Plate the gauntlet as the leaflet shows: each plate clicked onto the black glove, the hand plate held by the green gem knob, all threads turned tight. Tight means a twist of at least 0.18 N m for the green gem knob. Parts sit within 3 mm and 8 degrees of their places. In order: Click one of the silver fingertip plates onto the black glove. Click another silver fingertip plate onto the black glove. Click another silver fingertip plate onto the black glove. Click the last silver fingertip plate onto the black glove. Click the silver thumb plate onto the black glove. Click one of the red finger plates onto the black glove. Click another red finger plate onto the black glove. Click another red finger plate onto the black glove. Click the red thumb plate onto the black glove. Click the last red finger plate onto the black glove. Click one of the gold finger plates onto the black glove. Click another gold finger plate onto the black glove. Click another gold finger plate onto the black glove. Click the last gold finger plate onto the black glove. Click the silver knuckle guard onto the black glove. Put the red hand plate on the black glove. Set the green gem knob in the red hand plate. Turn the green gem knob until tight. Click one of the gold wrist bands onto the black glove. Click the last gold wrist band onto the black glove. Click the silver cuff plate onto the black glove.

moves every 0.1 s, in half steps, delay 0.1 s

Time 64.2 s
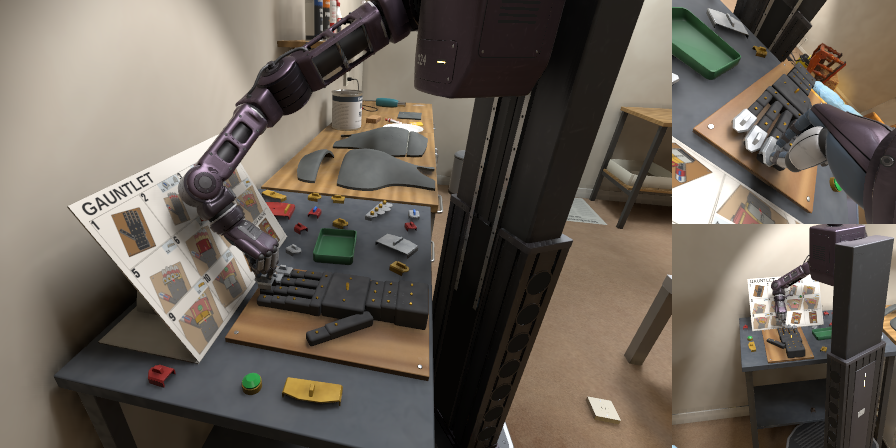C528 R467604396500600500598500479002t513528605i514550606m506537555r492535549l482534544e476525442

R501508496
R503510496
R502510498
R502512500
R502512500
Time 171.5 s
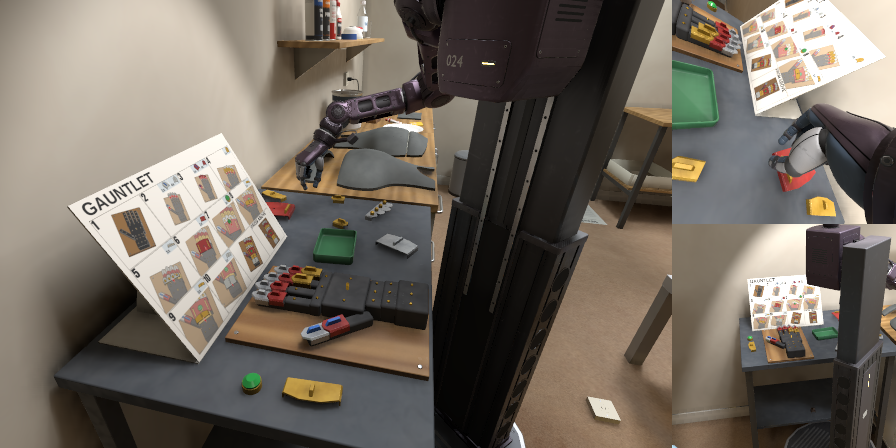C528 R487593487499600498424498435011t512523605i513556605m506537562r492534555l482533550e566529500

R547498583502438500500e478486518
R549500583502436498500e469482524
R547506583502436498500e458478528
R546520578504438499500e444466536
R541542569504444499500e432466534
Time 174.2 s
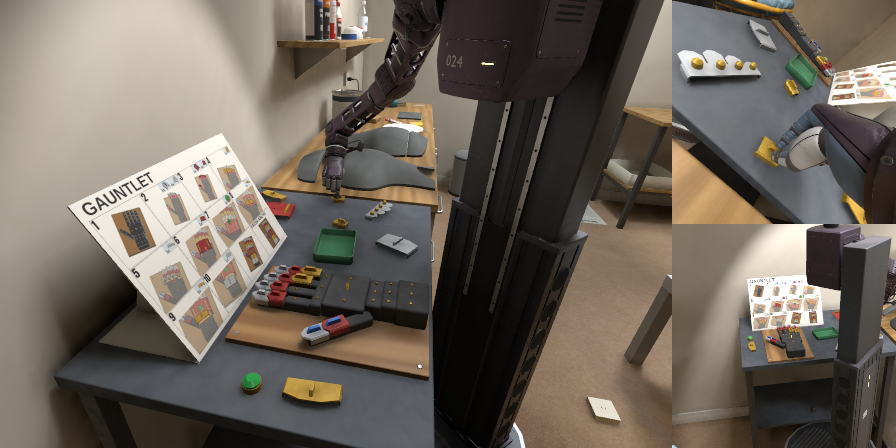C528 R503613516501600500489500401000t512531604i514545605m506537560r492534553l482533549e540527506

R500494498m500500497r500500498
R499474494
R496444487t501507498m500500497r500500498l500500498
R494420468
R492410439
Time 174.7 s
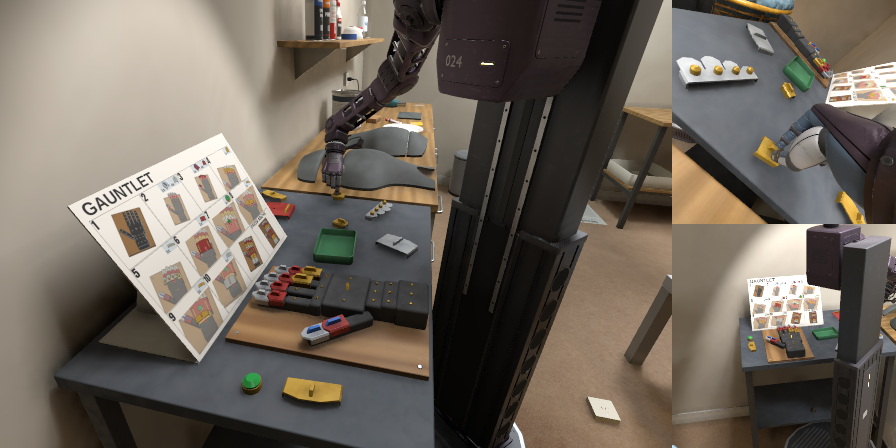C528 R503607515501600501489501401000t512531604i514545605m506537555r492534550l482533546e546519510

R487422408498502500500e557460511
R484444385498504500500e555506488
R478468375m500501499r499501499l500501499e544538474
R476486371498504502500e527554467
R475496369e510552469
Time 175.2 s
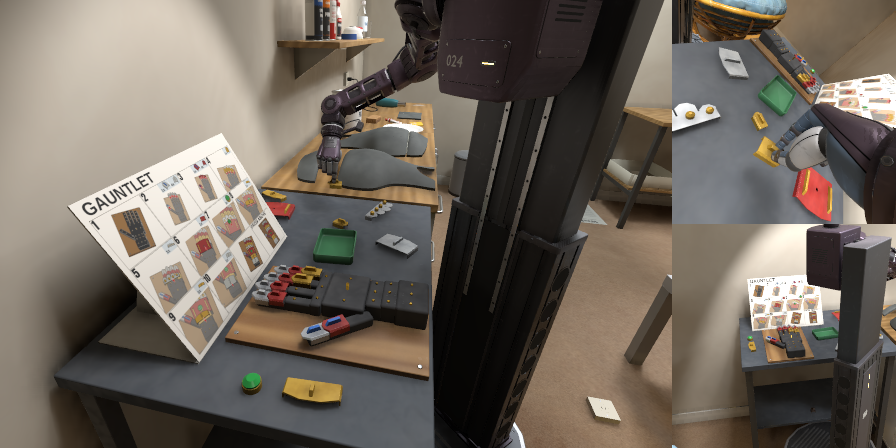C528 R499592492501600501488501401000t512531604i514545605m506537554r492534549l482534544e558519509

R477500367500504500500
R479500369500504500500
R479498369
R477498367498504502500
R477498369
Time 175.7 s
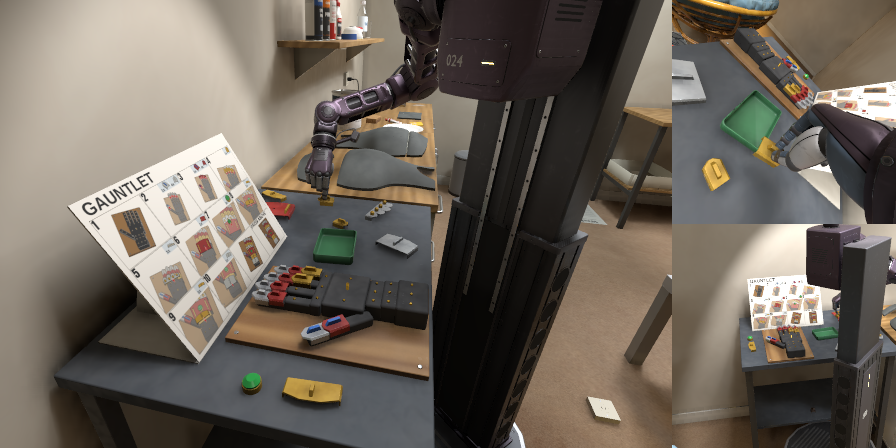C528 R494592463500600501485501401000t512531604i514545605m506538554r491534548l482534544e555527505

R477500367498504500500
R479500368
R479500368498504500500
R479498369
R479500369500504502500
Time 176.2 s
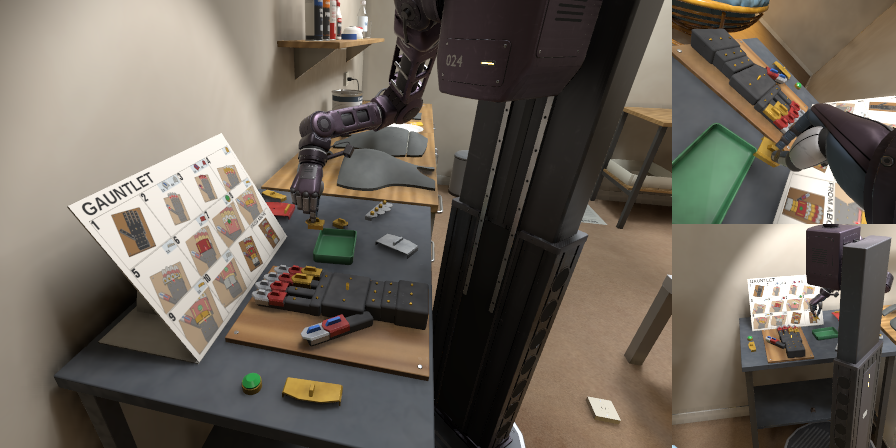C528 R489593432500600500482501402000t512531604i514545605m506538554r491534548l482534544e543541494

R478504371
R480512376500504500500e465556397
R482524382e473548397
R488536406
R492542439
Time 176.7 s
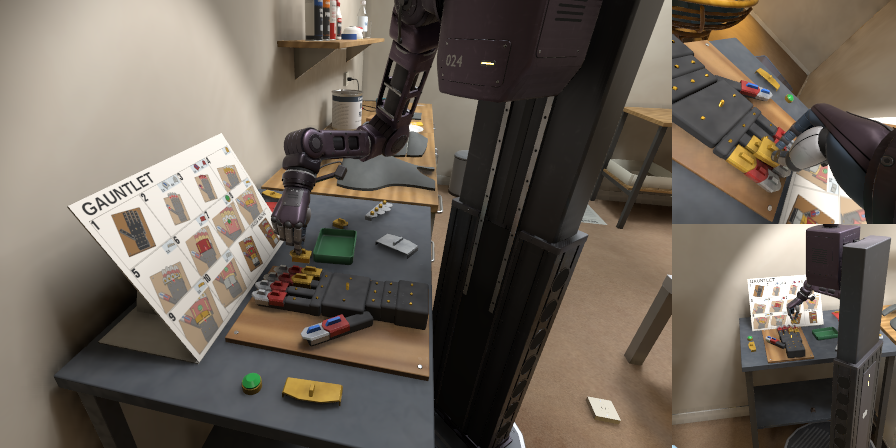C528 R483596398500600501479501402000t512531604i514545605m506538554r491534548l482534544e531557467

R496538471498502502500
R500524490
R501510496
hold
hold
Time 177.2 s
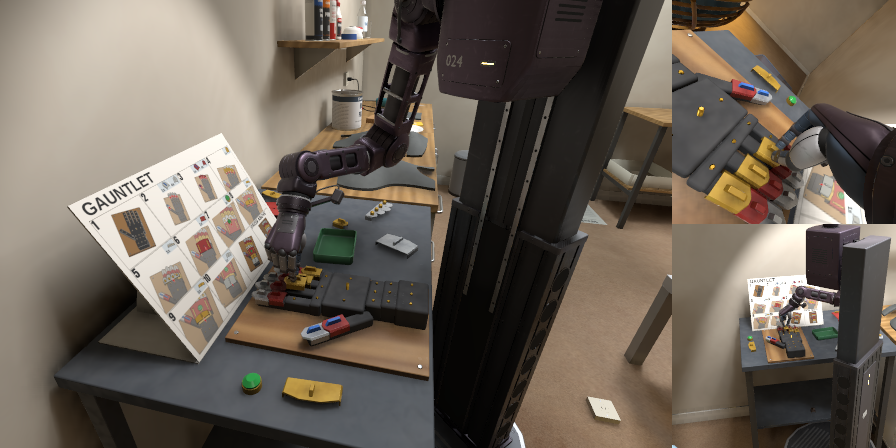C528 R482602393500600500478500402000t512531604i514545605m506538554r491534548l482534544e531558463

hold
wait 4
R502500500
hold
hold
hold
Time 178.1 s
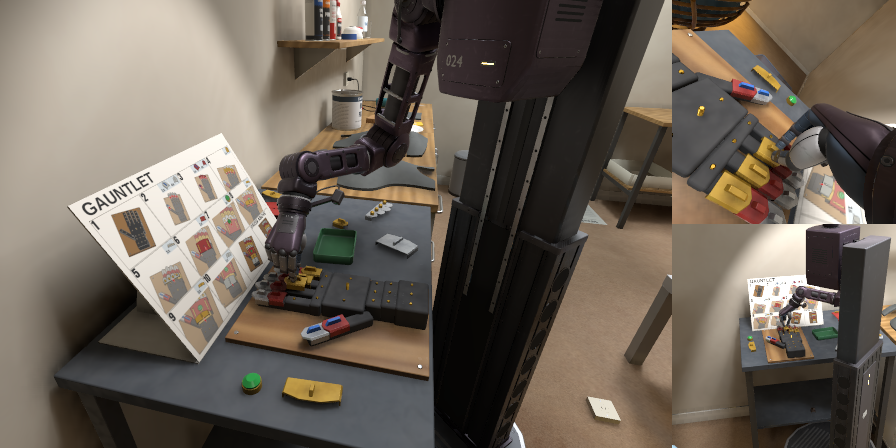C528 R482602393500600500478500402000t512531604i514545605m506538554r491534548l482534544e532558463

R500502498500504498500
R498504498500512498500
R498508498498516498500
R500510498
R500512500
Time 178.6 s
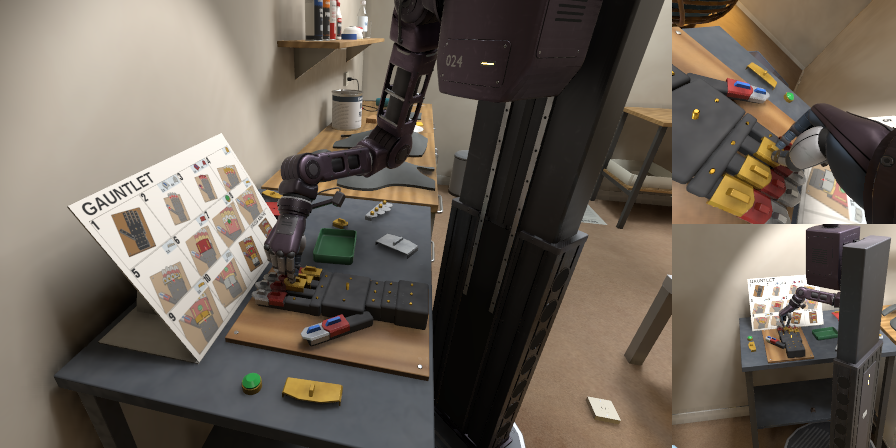C528 R482604393501600499471499404000t512531604i514545605m506538554r491534548l482534544e534559462

R498514500
R498514500
R500512498
R500512498
R502514498
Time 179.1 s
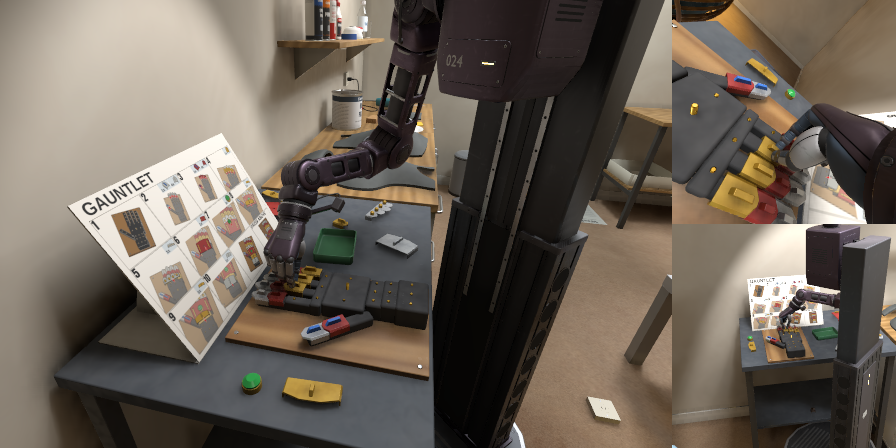C528 R482606393501600499471499404000t512531604i514545605m506538554r491534548l482534544e534559462

R502520498
R502524498502500498500
R502528500
R502532500
R496502497500500500500
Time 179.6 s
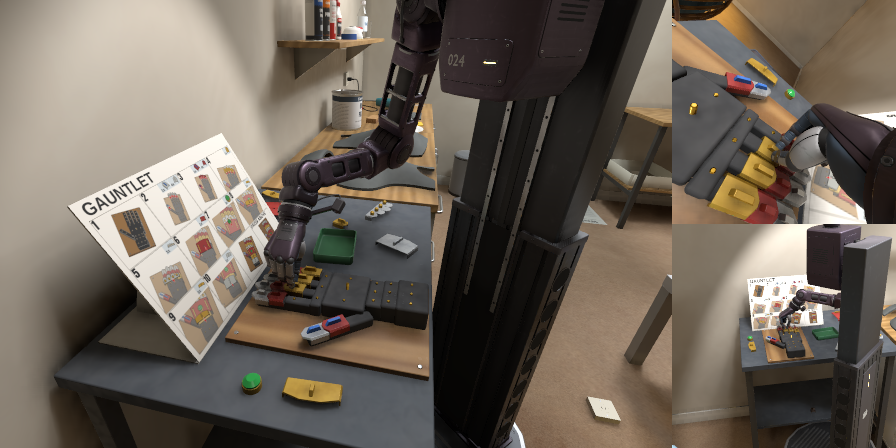C528 R482606393501600498470498404000t512531604i514545605m506538554r491534548l482534544e533559461

hold
hold
hold
hold
hold
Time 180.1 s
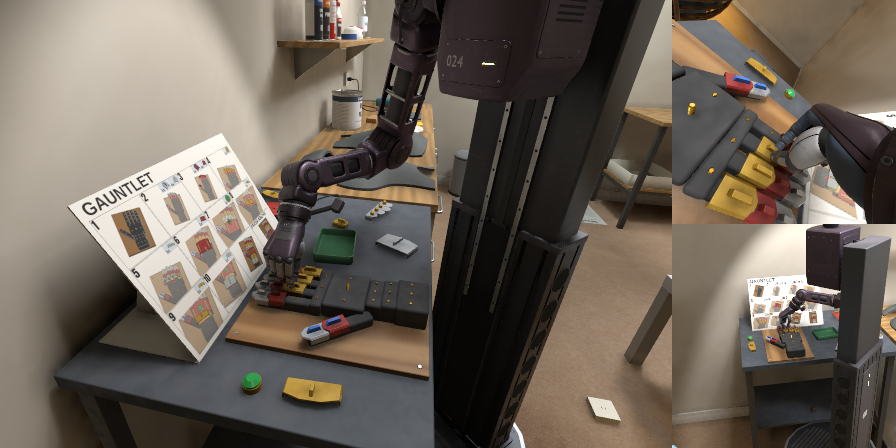C528 R481606393501600498470498404000t513530605i514544605m506538554r491534548l482534544e533559462

R498502498t500505499i501496499r500501500
R500494500t500501500i500499500r500501500
R498466512t500498500i500502500r500499500
R494438531500504500500t500496500i499503500r500499500
R489432569500508500500t500492500i499509500m500500501r500499501l500500501
R487446599500510500500i499510500m500498503r500499502l500499503e510470575
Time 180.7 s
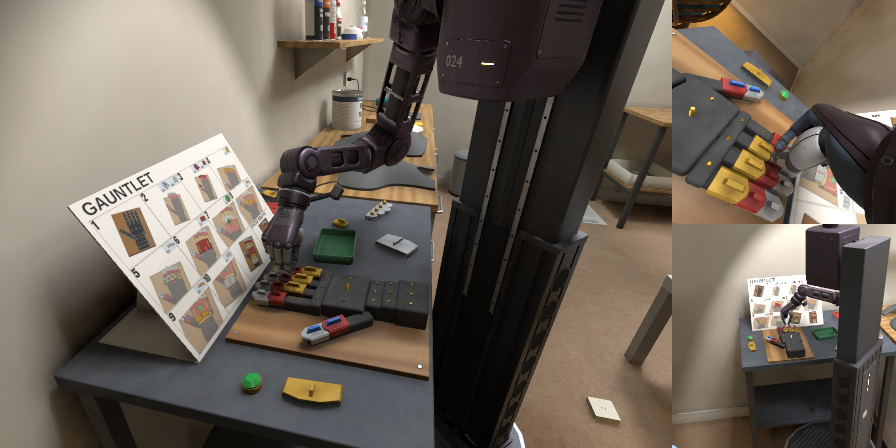C528 R480597399500600498468498405004t513526605i513549606m506538554r492534549l482534544e533557468

R484468623502512500500m500499503r500500505e520462587
R485484629502512500500m500498504r500500504l500500503e526456587
R495496631502512498500m500499503e536450585
R507498630502514500500m500499503r500500502
R526500627502514500500l500500501
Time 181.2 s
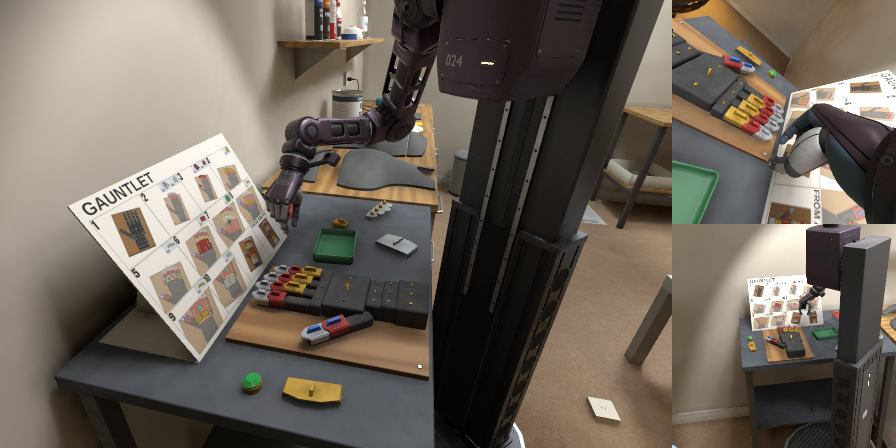C528 R478592427501600499460499408011t513522605i513556605m506535559r492534553l481534548e538549485

R543500623502514500500m500500502r500500502
R560502618502512500500e590438550
R573502608502512500500l501499501e597438535
R580508601502512500500m500501501e598440521
R583518598502512498500e598452501
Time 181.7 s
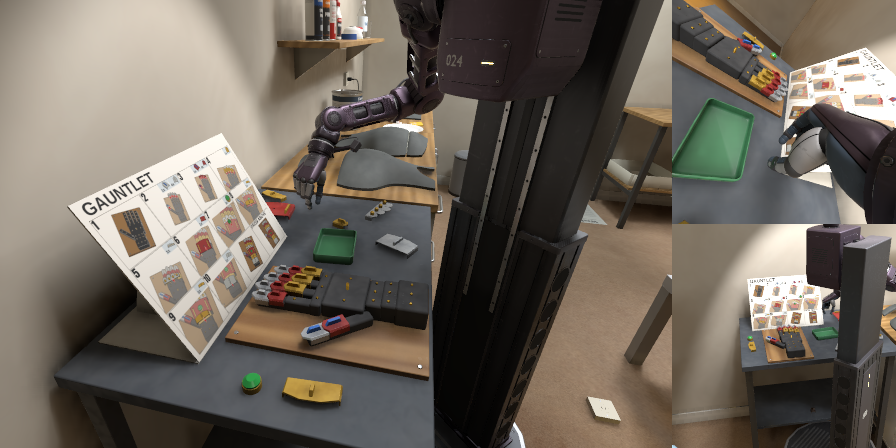C528 R491592456500600499450499413011t513522605i513556605m506535561r492534556l482533549e558534499

R577542586502512498500e582482475
R564560570502510498500m499501501e557500468
R541566543
R519558520
R505538505
